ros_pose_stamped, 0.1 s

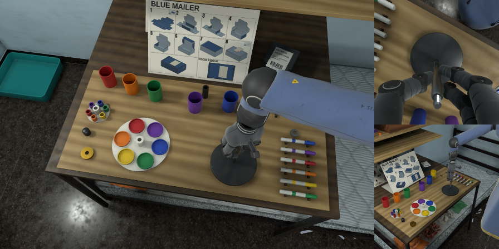R 612 -361 917, 1 0 -100, -23 97 0, 0, tips 0 -15 176, 15 13 178, -15 2 175. Base. Camera 268 -207 1797, 44 1 -90, 0 -100 -1
pose: {position: {x: 0.6125, y: -0.3609, z: 0.9171}, orientation: {x: -0.116, y: 0.993, z: 0.002, w: 0.003}}
gripper: {position: 0.0000}
thumb: {thumb_x: 0.0000, thumb_y: -0.0146, thumb_z: 0.1761}
index: {index_x: 0.0152, index_y: 0.0126, index_z: 0.1777}
middle: {middle_x: -0.0152, middle_y: 0.0018, middle_z: 0.1746}
base: {forward: 0.0000, left: 0.0000, turn_left: 0.000}

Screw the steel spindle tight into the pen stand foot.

pose: {position: {x: 0.6124, y: -0.3620, z: 0.9166}, orientation: {x: 0.089, y: 0.996, z: 0.002, w: 0.003}}
thumb: {thumb_x: 0.0000, thumb_y: -0.0043, thumb_z: 0.1719}
index: {index_x: 0.0152, index_y: 0.0036, index_z: 0.1748}
middle: {middle_x: -0.0152, middle_y: 0.0015, middle_z: 0.1745}
